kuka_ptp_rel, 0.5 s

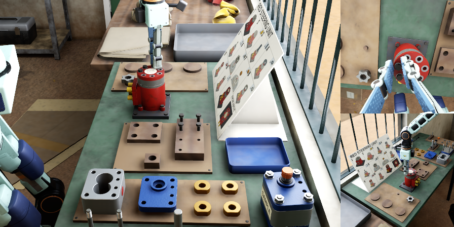R joints -10 30 -1 104 1 46 2, 506 79 969, 0 1 -100, 11 -99 -1, 19. Torso joints 401. Base. Camera 314 -1095 1527, 16 83 -53, 98 -21 -2

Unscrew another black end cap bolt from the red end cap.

PTP_REL {A1 -11.66, A2 0.60, A3 -15.72, A4 0.93, A5 11.24, A6 0.43, A7 52.48}
GRIP(18.5)
